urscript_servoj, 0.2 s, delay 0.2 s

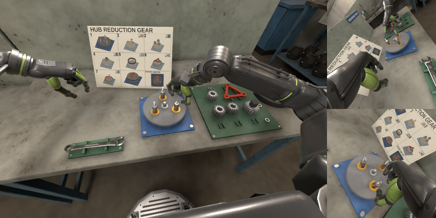R joints 74 51 -67 117 72 -72 36, 457 -126 99, -11 8 -99, 86 50 -6, 30, tips 16 16 107, 16 78 108, 6 44 69, -10 42 61, -21 39 55. L joints 61 55 -37 97 103 -81 -33, 481 225 172, 6 -16 -98, -35 92 -17, 17, tips 15 -24 124, 15 -69 125, 6 -44 75, -10 -40 66, -22 -39 60. Torso joints 355. Base. Head -9 50. Camera 98 -11 489, 63 -10 -77, -16 -99 0
servoj([1.2912, 0.8843, -1.1773, 2.0352, 1.2545, -1.2520, 0.6322]) # right
rq_move(177) # right
set_thumb([0.016, 0.016, 0.107]) # right
set_index([0.016, 0.078, 0.108]) # right
set_middle([0.006, 0.044, 0.069]) # right
set_ring([-0.010, 0.042, 0.061]) # right
set_little([-0.021, 0.039, 0.055]) # right
servoj([1.0702, 0.9625, -0.6411, 1.7009, 1.8033, -1.4132, -0.5783]) # left
rq_move(209) # left
set_thumb([0.015, -0.024, 0.124]) # left
set_index([0.015, -0.069, 0.125]) # left
set_middle([0.006, -0.044, 0.075]) # left
set_ring([-0.010, -0.040, 0.066]) # left
set_little([-0.022, -0.039, 0.060]) # left
set_torso([0.355])
set_base([0.000, 0.000, 0.0000])
set_head([-0.1569, 0.8742])

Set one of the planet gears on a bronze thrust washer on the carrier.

servoj([1.3589, 0.8719, -1.1402, 2.0229, 1.3270, -1.3208, 0.6291]) # right
rq_move(176) # right
set_middle([0.006, 0.044, 0.074]) # right
set_ring([-0.010, 0.041, 0.066]) # right
set_little([-0.022, 0.039, 0.060]) # right
servoj([1.0714, 0.9616, -0.6415, 1.6999, 1.8032, -1.4139, -0.5782]) # left
set_middle([0.006, -0.044, 0.074]) # left
set_little([-0.021, -0.039, 0.059]) # left
set_base([0.000, 0.000, -0.0003])
